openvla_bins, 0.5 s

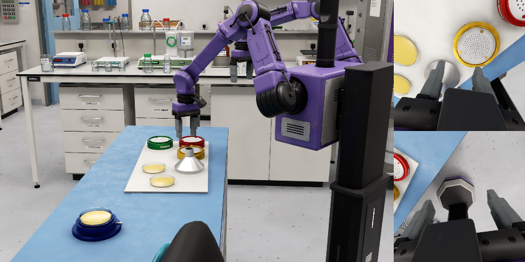R 193 -228 1959, 1 96 28, 70 -21 68, 94. L -40 10 1706, 0 96 28, 86 -14 49, 50. Camera 606, -1 -96 -28

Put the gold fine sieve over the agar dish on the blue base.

128 128 128 128 128 128 255 137 150 156 127 134 130 136
